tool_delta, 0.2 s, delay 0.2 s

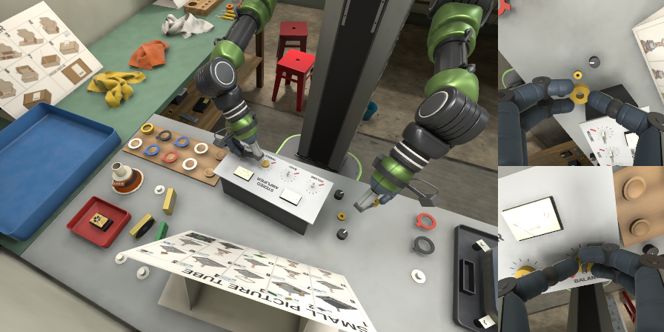R -36 584 456, -1 100 0, -75 -1 66, 6, tips 0 -11 126, 12 6 128, -12 17 132. L 258 538 277, 0 100 0, -84 0 -54, 13, tips 0 16 130, 12 -16 130, -12 -14 130. Base. Camera 703, -3 81 58, 100 4 0

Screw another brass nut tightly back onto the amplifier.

R497501502501500591494t500505498i500500500m500488494 L499500500500500500487t500495498i500506497m500502498 B500500500
